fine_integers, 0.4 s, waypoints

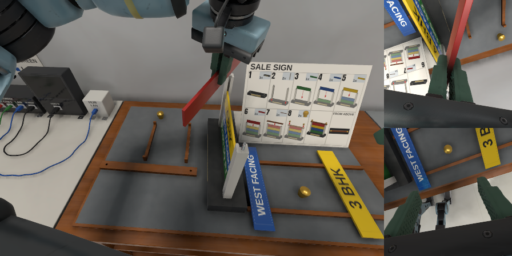R 451 -271 347, 17 6 -98, 8 -100 -5, 76. L 523 52 371, 24 8 -97, 33 93 16, 5. Base. Head 15 46. Camera 188 20 560, 67 18 -72, 26 -97 0
45064,-27133,34718,-30761,-1105,-2684,7601,52288,5212,37138,5184,28683,1782,533,0,0,0,2617,8034

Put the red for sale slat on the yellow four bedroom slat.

45017,-29782,34100,-31217,-282,-3280,7601,54368,1057,36039,-1798,30977,351,70,12,-46,-6,2487,8011
